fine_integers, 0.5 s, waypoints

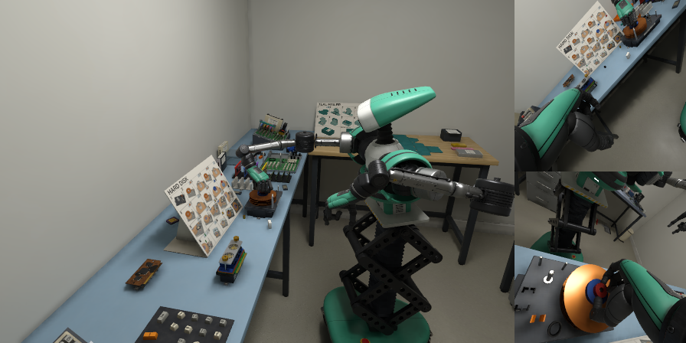R 556 -119 90, 0 0 -100, -77 64 0, 14, tips 17 25 106, 17 65 108, 7 43 74, -10 40 66, -22 39 59. L 331 399 221, -1 0 -100, -86 50 1, 38, tips 15 -10 125, 15 -83 126, 6 -43 74, -10 -40 66, -22 -39 59. Base. Camera 591 1297 762, -1 -93 -37, -100 2 -2
55649,-11857,8977,13393,-28398,51,1398,1711,2535,10636,1748,6550,10782,654,4316,7359,-970,4002,6579,-2151,3948,5907,33110,39919,22088,15605,-27194,-119,3836,1494,-1008,12483,1469,-8342,12578,628,-4346,7424,-1003,-4001,6578,-2162,-3933,5945,0,0,0

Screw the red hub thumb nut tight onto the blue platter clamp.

55736,-12054,8974,2651,-31259,9,0,1713,3248,10460,1874,5686,10505,656,4322,6831,-961,4000,6059,-2098,3951,5488,33126,39890,22094,15604,-27193,-123,3855,1490,-1018,12484,1467,-8381,12577,630,-4353,7378,-1008,-4015,6576,-2142,-3927,5951,0,-12,-1
